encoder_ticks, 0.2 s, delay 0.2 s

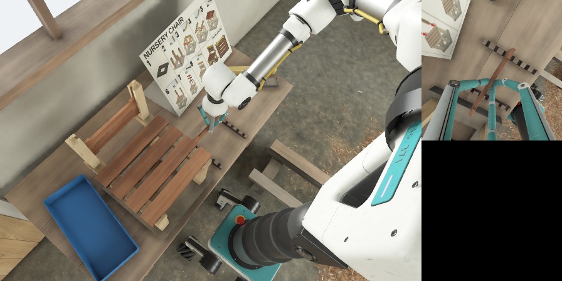R joints 58 48 -113 109 47 -58 -100, 396 -205 47, 0 0 -100, -100 0 0, 3, tips 0 -11 199, 3 4 199, -5 4 197. Torso joints 471. Base. Camera 176 205 966, 18 -36 -92, -79 -60 8
2705,2590,758,3290,2580,1393,911,3,0,-11,199,3,4,199,-5,4,197,471,0,0,2048

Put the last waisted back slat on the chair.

2832,2645,785,3429,2688,1289,899,16,0,7,192,-18,-11,187,13,-8,189,470,0,0,2048
